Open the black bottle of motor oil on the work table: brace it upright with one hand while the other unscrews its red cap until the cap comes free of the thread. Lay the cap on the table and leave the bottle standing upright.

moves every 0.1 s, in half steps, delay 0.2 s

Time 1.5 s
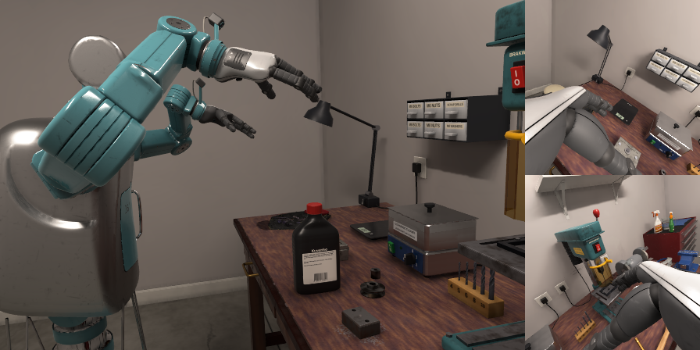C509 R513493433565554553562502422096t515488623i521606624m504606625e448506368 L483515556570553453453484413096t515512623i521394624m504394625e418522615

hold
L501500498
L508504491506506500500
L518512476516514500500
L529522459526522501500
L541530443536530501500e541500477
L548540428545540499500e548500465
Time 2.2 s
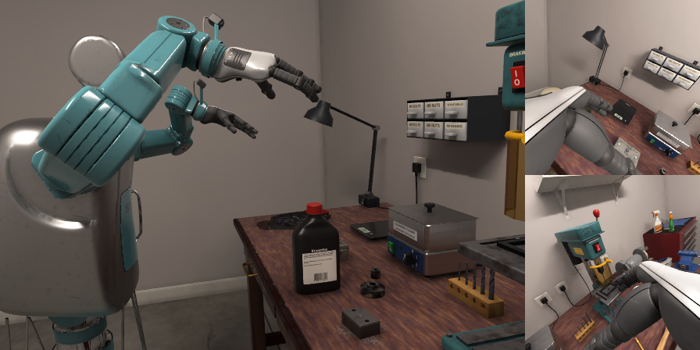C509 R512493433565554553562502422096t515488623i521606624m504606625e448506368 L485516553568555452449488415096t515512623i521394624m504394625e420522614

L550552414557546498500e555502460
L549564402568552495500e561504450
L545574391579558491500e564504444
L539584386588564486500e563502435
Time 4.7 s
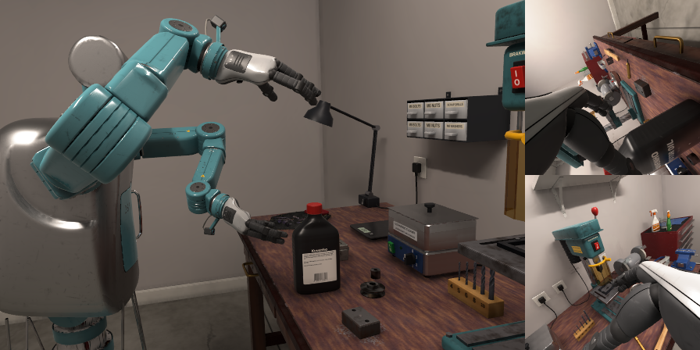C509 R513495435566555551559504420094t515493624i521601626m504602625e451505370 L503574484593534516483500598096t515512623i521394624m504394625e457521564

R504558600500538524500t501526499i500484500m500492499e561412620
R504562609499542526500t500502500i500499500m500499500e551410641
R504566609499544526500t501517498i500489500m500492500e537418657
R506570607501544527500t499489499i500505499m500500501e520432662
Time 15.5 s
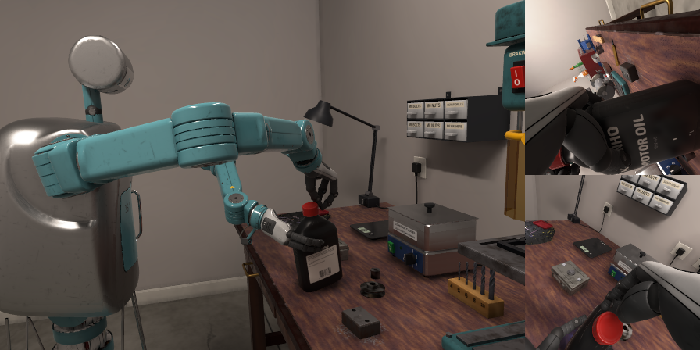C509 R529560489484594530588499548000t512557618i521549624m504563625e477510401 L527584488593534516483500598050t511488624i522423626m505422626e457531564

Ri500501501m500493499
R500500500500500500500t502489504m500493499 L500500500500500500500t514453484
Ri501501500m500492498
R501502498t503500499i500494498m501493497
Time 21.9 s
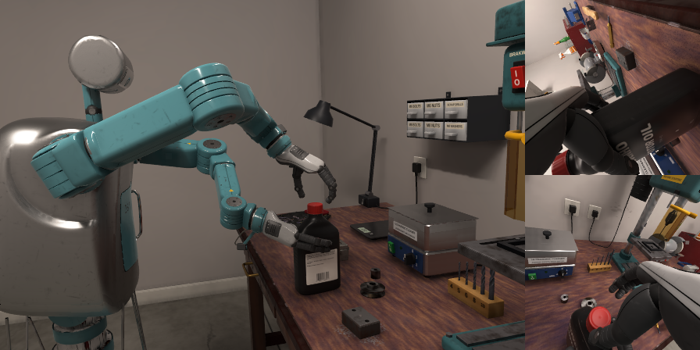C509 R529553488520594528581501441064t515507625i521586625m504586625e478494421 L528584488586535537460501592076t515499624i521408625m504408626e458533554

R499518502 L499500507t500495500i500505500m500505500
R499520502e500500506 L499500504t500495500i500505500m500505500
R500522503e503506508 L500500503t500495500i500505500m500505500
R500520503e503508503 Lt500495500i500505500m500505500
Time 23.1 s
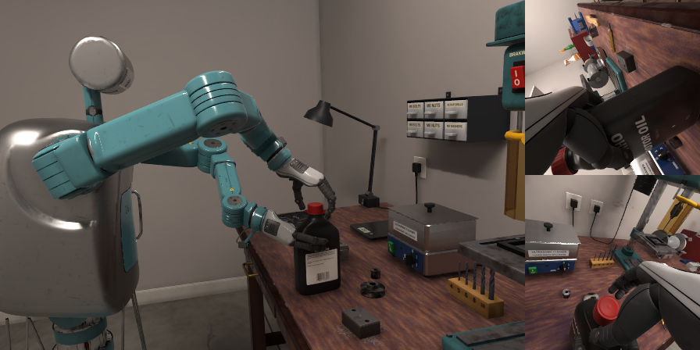C509 R529561489520594528581501441062t515508625i521585625m504585625e479497423 L528584489589535531467501594050t515485624i521421625m504420625e458533558

hold
hold
R500498500t500504500i500495500m500495500
hold
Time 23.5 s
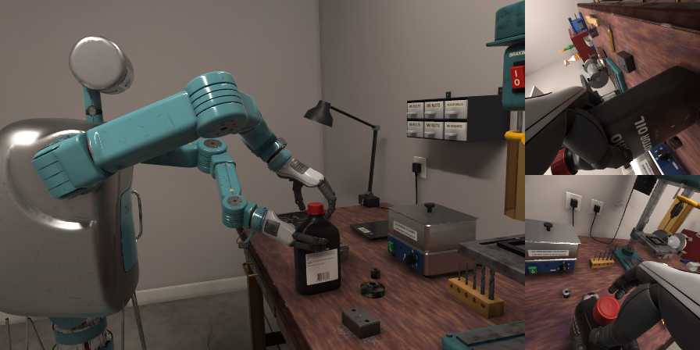C509 R529562489520594528581501441062t515508625i521585625m504585625e479497423 L528584489589535531467501594049t515485625i520421625m503421625e458533558

R498496499500498500500t500504500i500495500m500495500
Rt500504500i500495500m500495500
R500500500500496500500t500504500i500495500m500495500
Rt500504500i500495500m500495500
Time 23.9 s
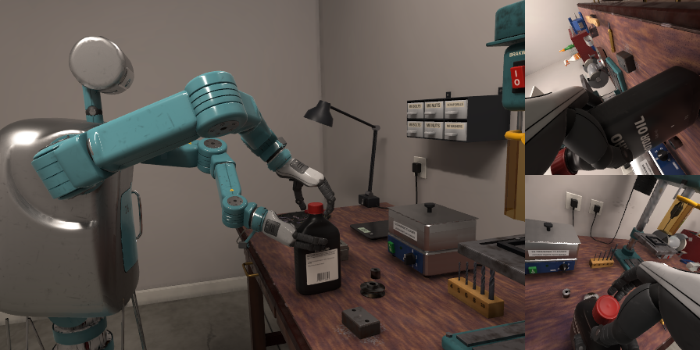C509 R529561489520594528581501441053t515512625i521580625m504581625e479497423 L528584489589535531467501594049t515485625i520421625m503421625e458533558

R500500500500498500500t500504500i500495500m500495500
R501500498500498500500t500504500i500495500m500495500
Rt500505500i500495500m500495500
R500500500500498500500t500505500i500495500m500495500
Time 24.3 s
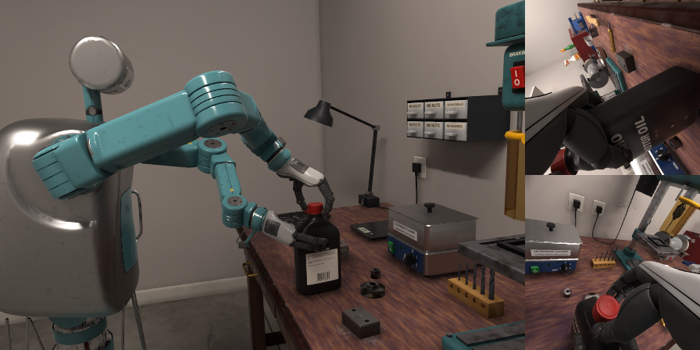C509 R529561489519594528582501443042t515516625i521574625m504574625e479497422 L528584489589535531467501594049t515485625i520421625m503421625e458533558

Rt500500499i500495500m500495500
R500500500500498500500i500500499m500495500
Rt500506499i500497499m500499499
Rt501513499i499494499m500499499
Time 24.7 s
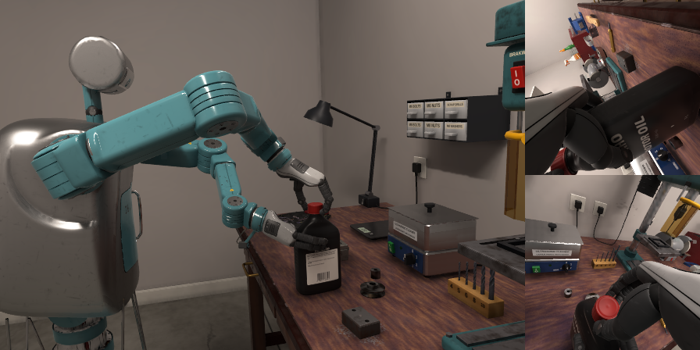C509 R529561488519594529583500444035t515519625i521570626m504569626e479497421 L528584489589535531467501594049t515485625i520421625m503421625e458533558

Rt501514498i499493499
Rt500512498m500497499
Ri500492498
R500500500500498500500t501521495i500485496m500493498
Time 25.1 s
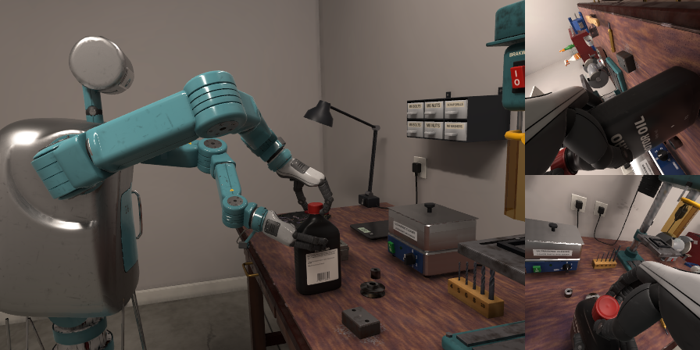C509 R529561488519594529583501444033t515520624i521570626m504568625e479497421 L528584489589535531467501594049t515485625i520421625m503421625e458533558

R497500503t503536488i499476492m500488496
R497500503500494500500t505545481i499470488m501485494
R499500502500486500500t505545480i498469487
R500498500501478498500t506548477i494466485m501483493
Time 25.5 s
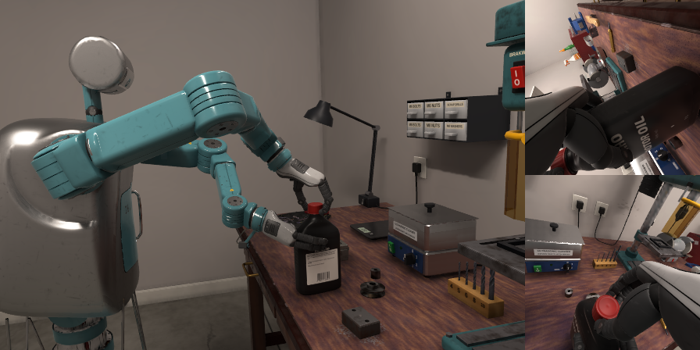C509 R529561489518594529584500445031t515522624i521569625m504567625e479497421 L528584489589535531467501594049t515485625i520421625m503421625e458533558

R503498500501472498500t506552472i487467484m500483493
R503498500500468500500t506553470i489464482m501482492
R501500498500466500500i494461481 Lt503456484
R501500498502464501500
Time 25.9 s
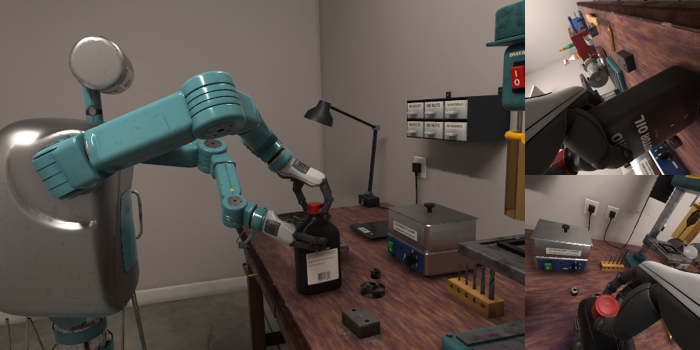C509 R529561489515594531590500457029t517523624i525569626m503565624e478498417 L528584489588534532466501594049t515485625i519421625m503421625e458533558

R502498501502464501500
R502498501502466501500
R500498503502470501500t499553470m502486494
R500498503502476501500
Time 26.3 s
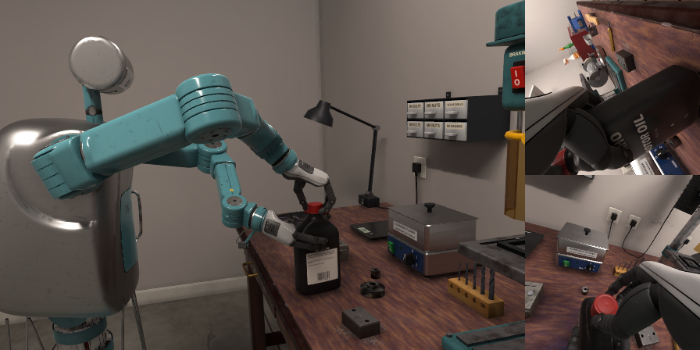C509 R529561488507594533598500479028t523523624i523569626m503563624e477499410 L528584489588534532465501594049t515485624i519422625m503421625e458533558

Rt495553470i497460480
hold
hold
R499498502502484504500t493553470
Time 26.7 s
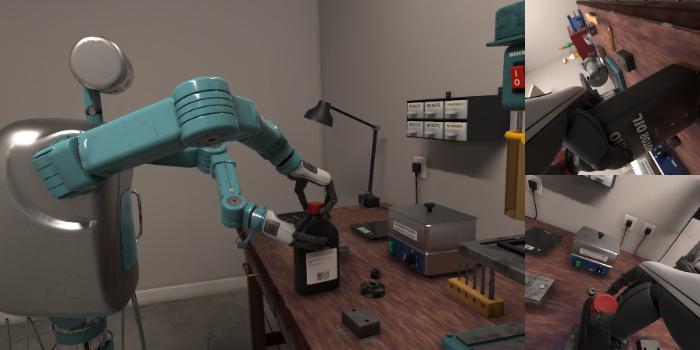C509 R529561488503594534600499493027t526523624i523569626m502561623e477501407 L528584489588535533465501594049t515485624i519422625m503421626e458533558

R500498503502472504500e496500483
R500500503502464504500
R500500503503460503500t491553470 Lt502456485
R499498502503460503500
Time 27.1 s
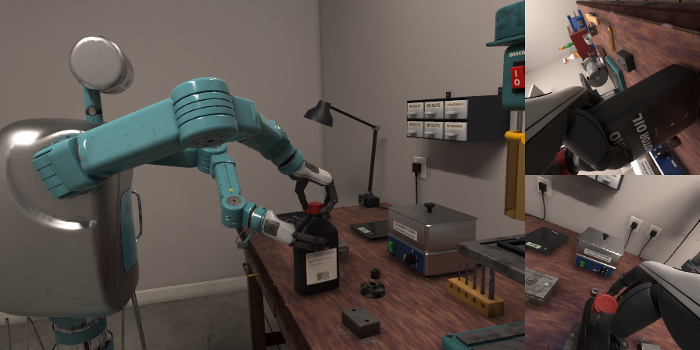C509 R529561488500594534600500502027t526523624i521569625m502562623e476501406 L528584489588535533465501594049t515485624i519422625m503421626e458533558

R499498502500462503500
R499498504500466503500t489553470i499461481m503487494
R499498504502472504500
hold
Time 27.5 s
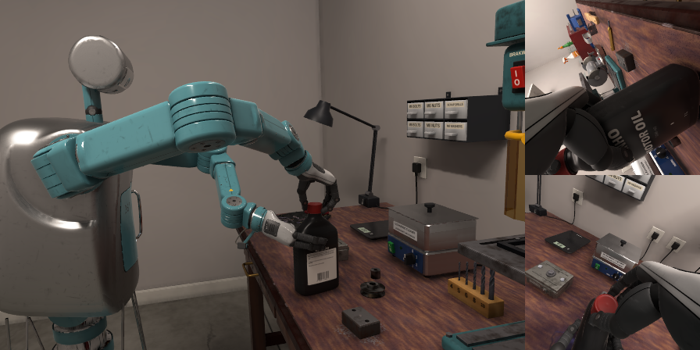C509 R529561488492594532597500525027t526523624i520568625m502562623e476503403 L528584489588535533464501593049t516485624i519421625m503421626e458533557

R501502498502492501500t499553471i497463482m503479491
Rt510550474m503475489
R502506494500500500500
Rt529544480i497473485m500474488
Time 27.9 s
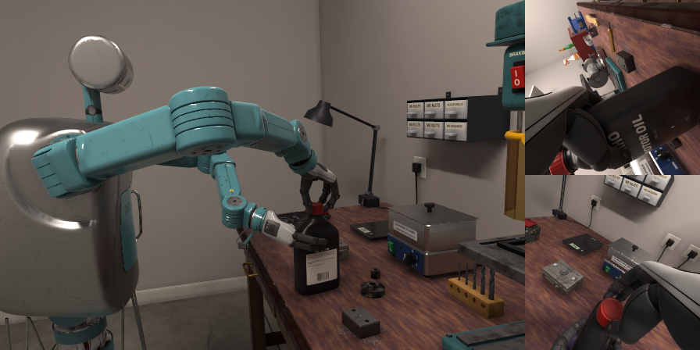C509 R529561489486594532593501537025t495527620i523564625m503570626e476504402 L528584488588535531466501594049t513485624i520421625m503420626e458533558

R502504494t535547478i497472484m497473489
R500500500500500500500
R500500500
Rt537549478i497471484m503472488
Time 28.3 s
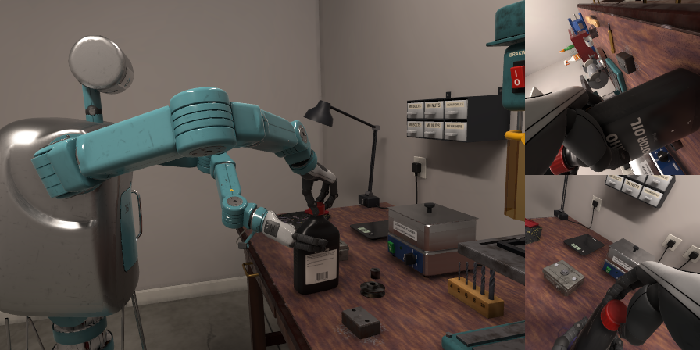C509 R529561490486594532592500538014t483533615i522555623m505569626e476504402 L528584488589535531467501594049t510484624i520421625m504420626e458533558

Lt509457486
Rt536549477i497470482m500471487
Rt538545479i496471481m493471486
Rm494468485
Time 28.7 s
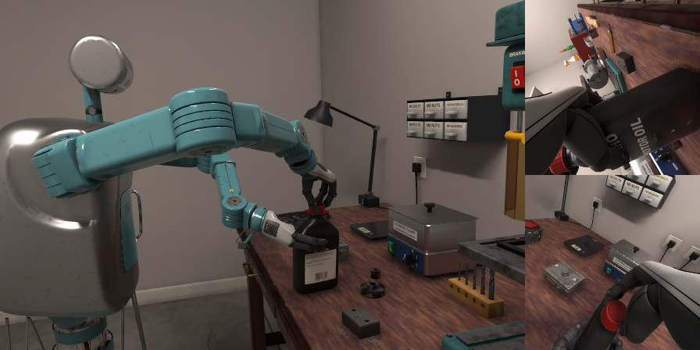C509 R529561490486594532592500538008t482537614i523553624m513567627e476504402 L528584489589535531467501594049t510484624i520421625m504420626e458533558

Rt536543481i495471482m499469486
R501504493496502502500t536538487i496477487m500475489 Lt509457485
R503506490496504502500t532514503i498499498m498492495
Rt532482511i499521501m498509497
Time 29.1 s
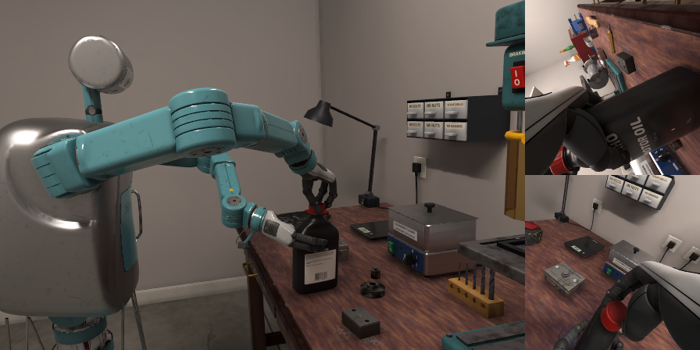C509 R529560490487593533592499538007t481538613i523553624m506568628e476505402 L528584488589535531467501594049t511485624i520421625m504420626e458533558

R504506493496504502500t530474510i499526501m498512497
R503508497499504502500t522478504i498520498m498511497
R501504498500504500500t517485500i497511499m499507499
R500502497500504500500t506496500i498502500m499501500
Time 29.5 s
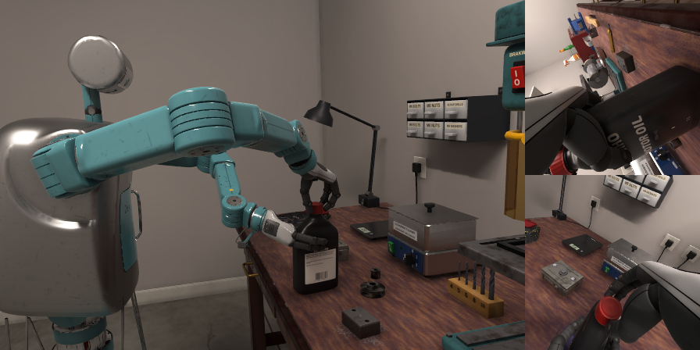C509 R529561489487594532593500537038t506522623i523574626m505576626e476504402 L528584489588535531466501594049t514485624i520422625m504421625e458533558

R501500498499504502500t500501501
R500500500499518502500t496503501i500498501
R498500499500538500500
R496502499500562500500t499501500
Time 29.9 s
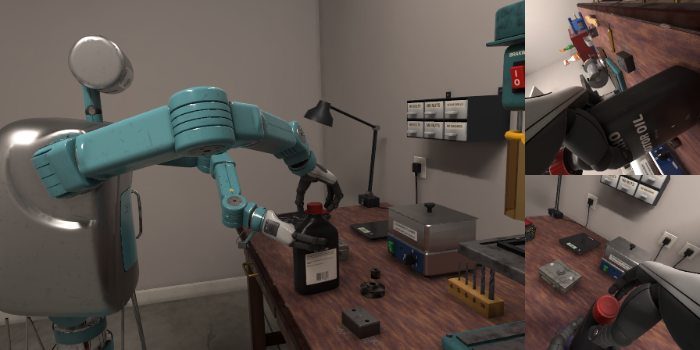C509 R529561489488594532594501534057t518510624i521583625m504582625e476504402 L528584489589535531467501594049t514486624i520422625m503421625e458533558

R494502500500586500500
R496500502500600500500
R496498502500604500500
R496500505500604500500
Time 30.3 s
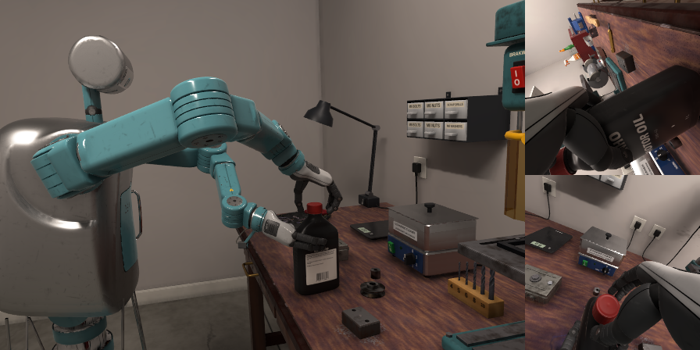C509 R529562488501594534600501493055t515512625i521582626m504581625e477500407 L528584489589535531467501594049t515486624i520422625m503421625e458533558

R496502505498604499500
R495502506497604500500
R495502506499604502500
R496502507500600500500
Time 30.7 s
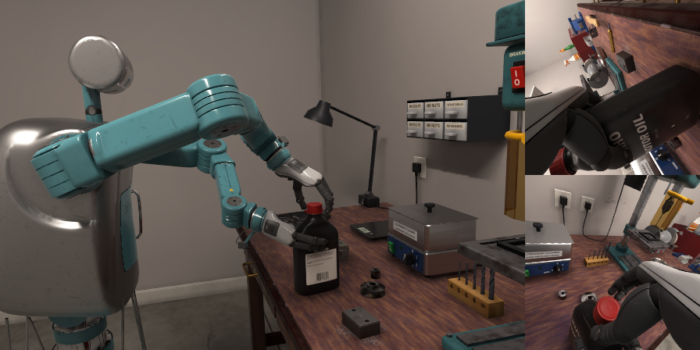C509 R529561489525594525569501427055t515512625i521582626m504581625e480499428 L528584489589535531467501594049t515486624i520422625m503421625e458533558

R499502507500592500500
R499502507500582500500e485560595
R499502504499568502500
R500504500499548502500e473530572
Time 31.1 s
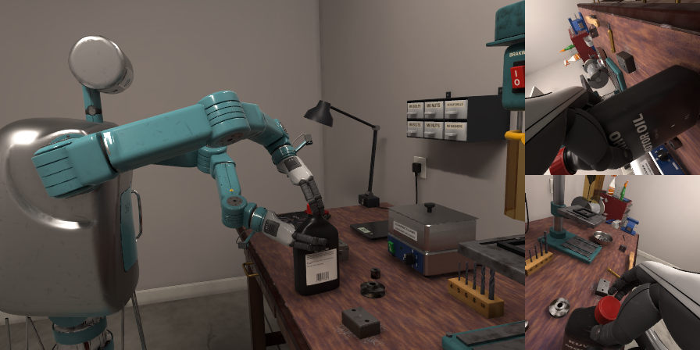C509 R529561489535594502504501400055t515512625i521582626m504581625e479505451 L528584489589535531467501594049t515485624i520422625m503421625e458533558

R502500501500524497500
hold
hold
hold
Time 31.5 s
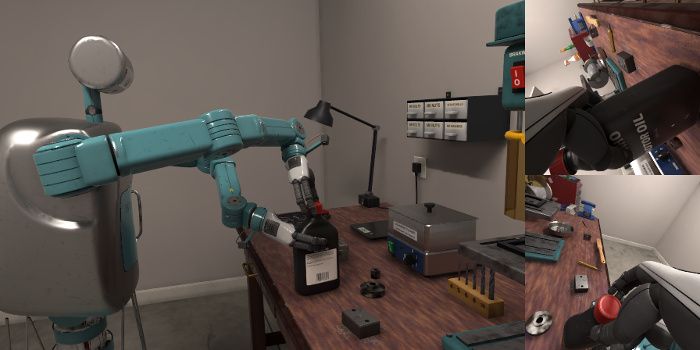C509 R528561489533594489468501405055t515512625i521582626m504581625e474513465 L528584489589535531467501594049t515485624i520422625m503421625e458533558

hold
R500500500500498500500t500505500i500496500m500495501
Rt500510500i500490500m500490501
R500500500502496501500t500511500i501488500m500488500
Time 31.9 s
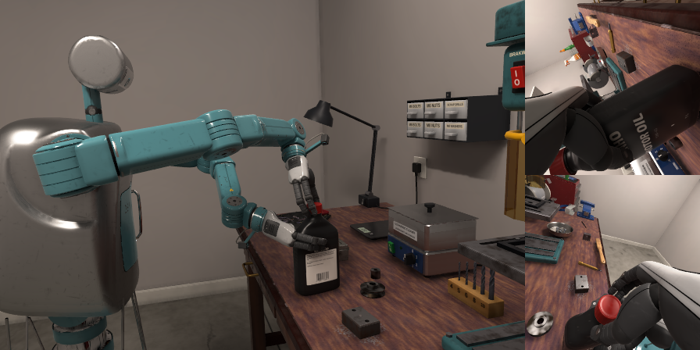C509 R529562489533594489468501405055t515512625i521582626m504581625e474513465 L528584489589535531467501594049t515485624i520422625m503421625e458533558

R500500500t500502499i500498499m500498499
R500500500500496500500t500509498i500494498m500496498
R500500500t501516496i500490497m500494498
R500500500500498500500t501521495i500487497m500492498
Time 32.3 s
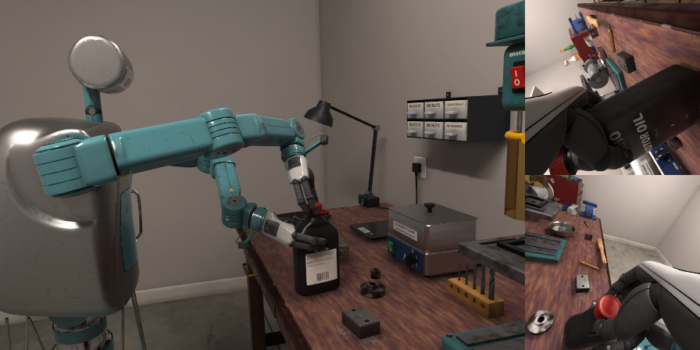C509 R528562489533594491470501405036t515520625i521572626m504572626e475512464 L528584489589535531467501594049t515485624i520422625m503421625e458533558

R500498500500494500500
R500500497500478500500t501520495e517496465
R500498497500456500500i499489498
R500498494500434500500e522460416
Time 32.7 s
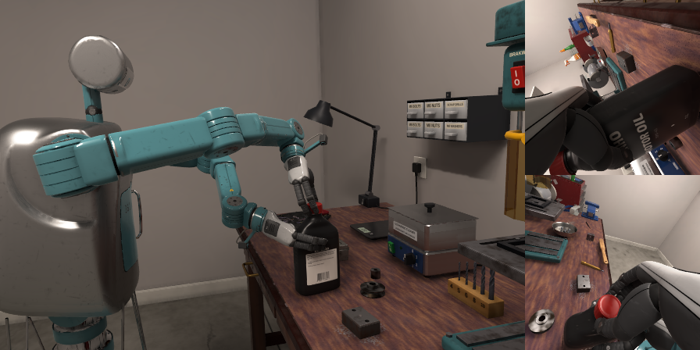C509 R528562489533594491473501404032t516523624i522570625m504570625e475511463 L528584489589535531467501594049t515485624i520422625m503421625e458533558

R501498493500418500500
R499498492499408502500
R501498493499402502500
R502500491500398500500
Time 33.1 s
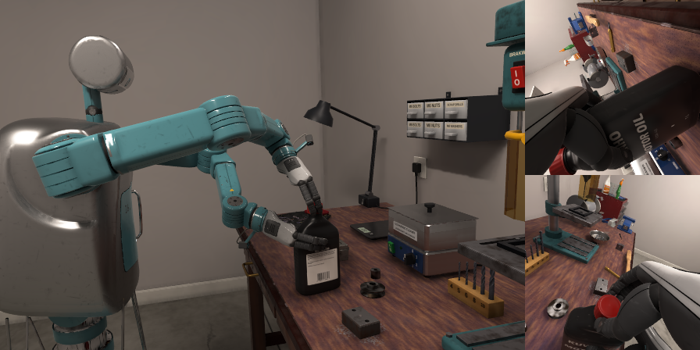C509 R529562489534594506516501401032t516523624i521570625m504570625e480505447 L528584489589535531467501594049t515485624i520422625m503421625e458533558

R504500493502398501500
R505500494502398501500
R505500497500398500500
R505500497500400500500
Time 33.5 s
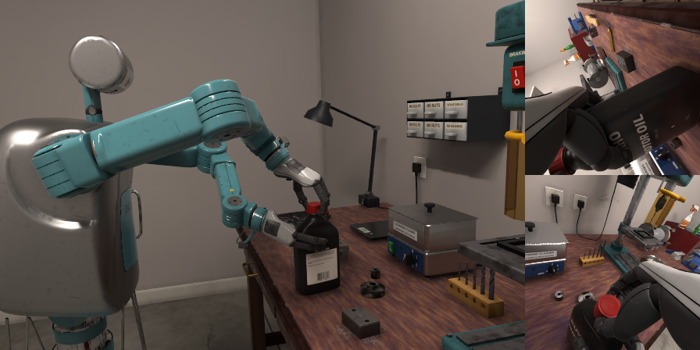C509 R528561489521594527577501436032t517523624i521570625m504570625e480500423 L528584489589534531466501594049t514485624i520422625m503421625e458533558

R505500497500404500500
R507502498500412500500
R508502499502422501500
R507502501502428501500t499519495i499487497
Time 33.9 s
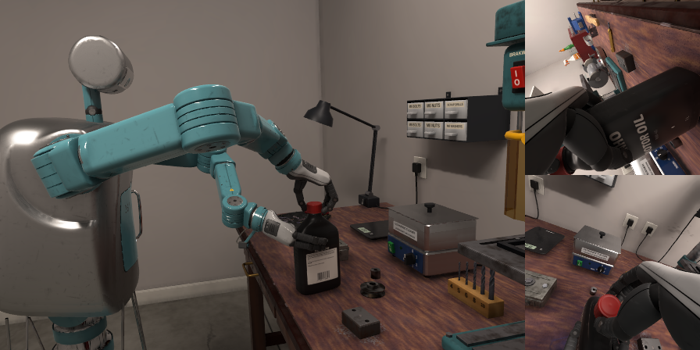C509 R528561489499594534600501502032t517523624i521570625m504570625e477504404 L528584489589534531466501594049t514485624i520422625m503421625e458533558

R506500500500434500500
R506500500500442500500
R504502501502462501500
R503502500502484501500
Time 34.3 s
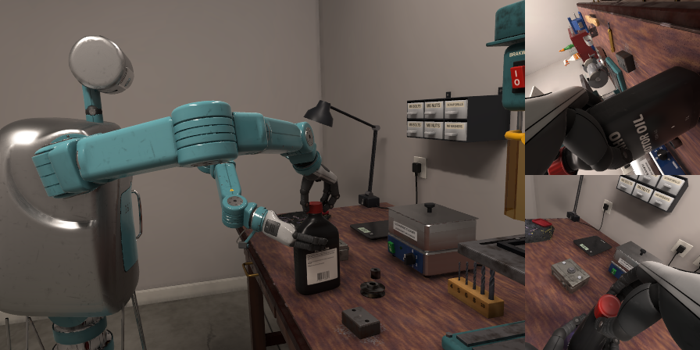C509 R529561489482594529585501552032t516524624i521571625m504570625e477510401 L528584489589534531466501594049t514485624i520422625m503421625e458533558

hold
hold
Rt500517496i500488497
Rt500508499i500495499m500497500
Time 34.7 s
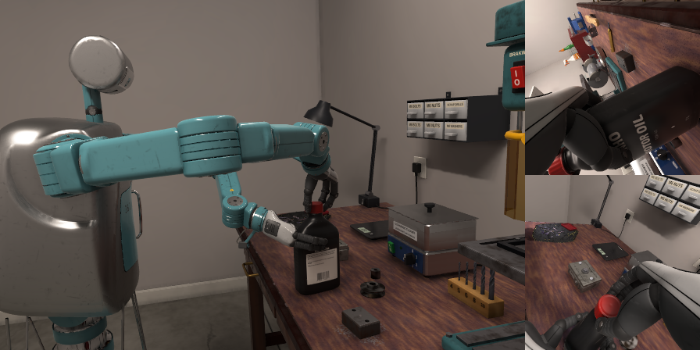C509 R529561489477594526575500566032t516524624i521571625m504570625e478513403 L528584489588534531466501594049t514485624i520422625m503421625e458533558

R500500497499502502500t500499500i499500500m500501500
R500500497499506502500i500501500
R498502499500524500500t500499500i500501500m500502500
R498502499500542500500t500498500i500502500m500502500
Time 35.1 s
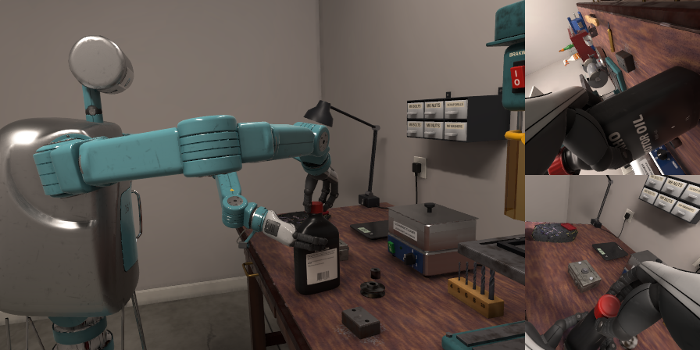C509 R529561489477594526576501565034t516523624i521572625m504571625e478513403 L528584489588534531466501594049t514485624i520422625m503421625e458533558

R497500497500558500500t500496500i499503500m500504500
R494500498500566500500t500492500i500508500m500507500
R494500500500572500500e498472512
R496500499500584500500i500504500
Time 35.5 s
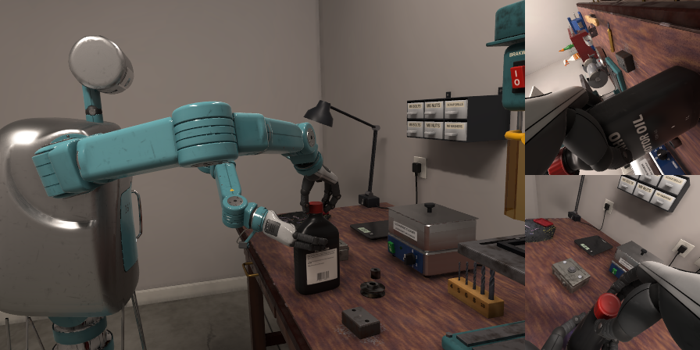C509 R529561488483594529587501548038t516521624i521574626m504574625e476508401 L528584489589534531466501594049t514486624i520422625m503421625e458533558

R497498500500594500500
R496498502501600498500i500499500
R496498505501602498500
R496500505500604500500e516488614
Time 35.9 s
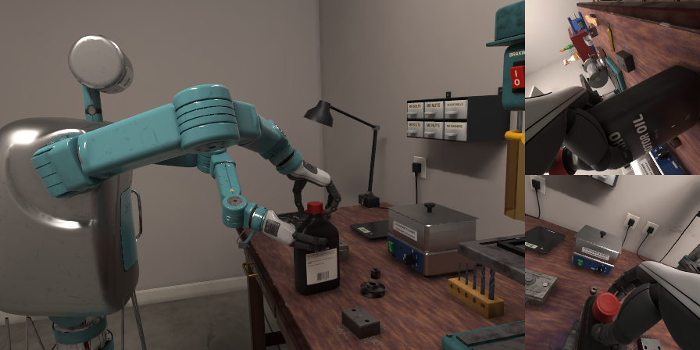C509 R528561488504594534599501486052t516514624i521581626m504580625e477503407 L528584489589535531466501594049t515486624i520422625m503421625e457533558

R495500506499604502500
R495500506499604502500m501500500
R495502506499602502500
R496502507500598500500
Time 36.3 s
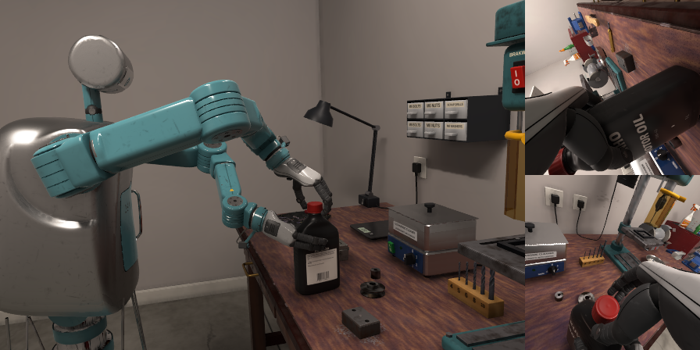C509 R529561488524594525571501429052t516513624i521580626m504580625e480501429 L528584489589535531466501594049t515486624i520422625m503421625e457533558

R498500509500594500500e485548610
R500502506500580500500
R500504503499562502500e470532590
R500500500498536499500
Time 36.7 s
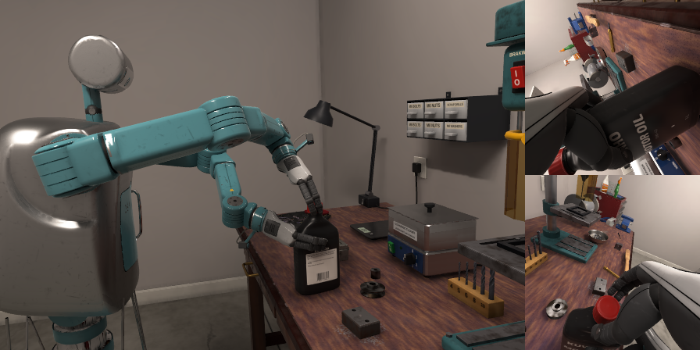C509 R528561489535594500498501400052t516513624i521580626m504580625e479508452 L528584489589535531467501594049t515486624i520422625m503421625e457533558

R500498500500514497500
R503500497
hold
R502500501
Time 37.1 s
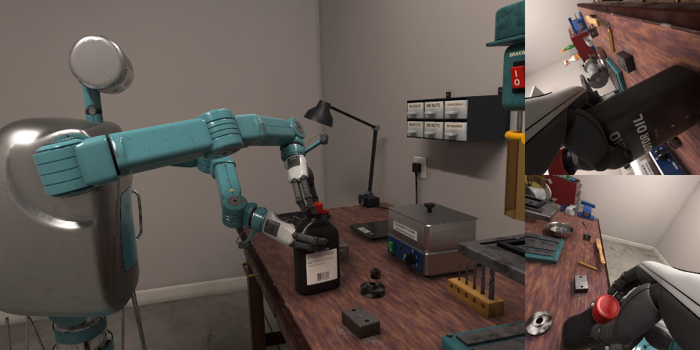C509 R528561489533594489468501405052t516513624i521580626m504580625e474512465 L528584489589535531467501594049t515485624i520422625m503421625e458533558

Lt504455485i501530492
hold
R500500500t500505500i500495500m500496500
Rt500510500i500490500m500490500
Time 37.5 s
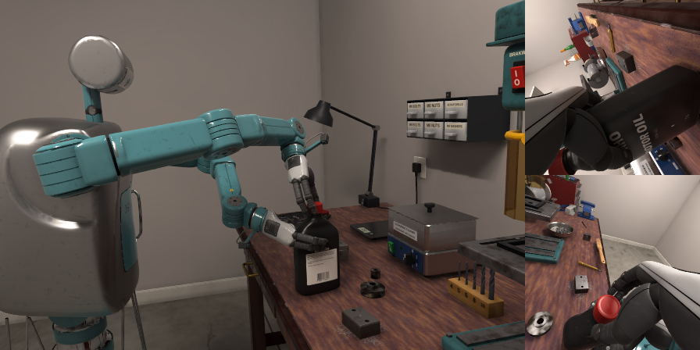C509 R528561489533594490468501405052t516513624i521580626m504580625e474512465 L528584489589535531467501594049t515485624i520422625m503421625e458533558

R500500500500498500500t500502500i500499500m500499500
R501500498500496500500t500508499i500495499m500498499
R501498498t499502500i500495500m500496500
R501498498500498500500t499503500i500495500m500496500
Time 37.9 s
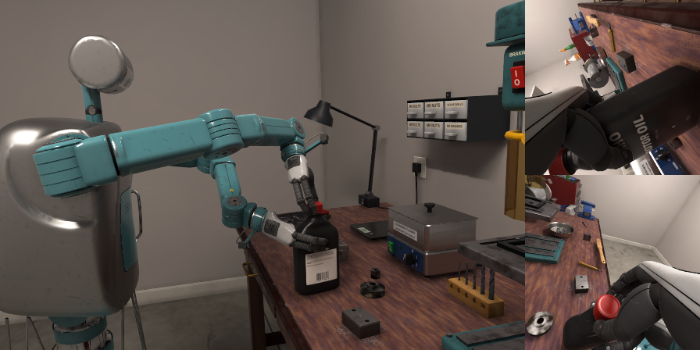C509 R528561489533594490469501405039t516520624i521574626m504574625e475512464 L528584489589535531467501594049t514486624i521422625m504421625e457533558

R500498500500498500500t500497500i500501500m500496500
R500500500500496500500t500504499i500496499m500499500
R500500500500490500500t501513498i500491498m500497499
R501500498500472500500t501516497i500488498m500496499e518492457
